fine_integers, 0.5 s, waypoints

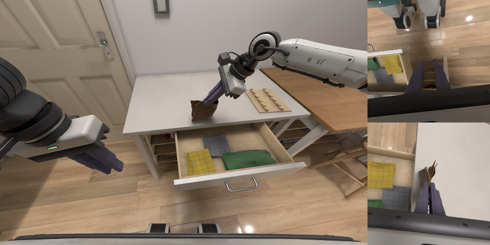R 564 -98 927, 22 42 -88, 96 6 27, 4. L 279 192 932, 2 -18 -98, -14 97 -18, 22. Base. Head 0 48. Camera 149 1 1258, 67 0 -74, 0 -100 0
56393,-9781,92691,-19441,-21971,-7211,430,27944,19166,93155,-2150,31091,-2793,2239,0,0,0,24,8392

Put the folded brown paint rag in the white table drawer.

53172,-19878,92870,-25788,-15581,-7162,196,27920,19145,93165,-2153,31092,-2794,2239,20,0,0,29,8390
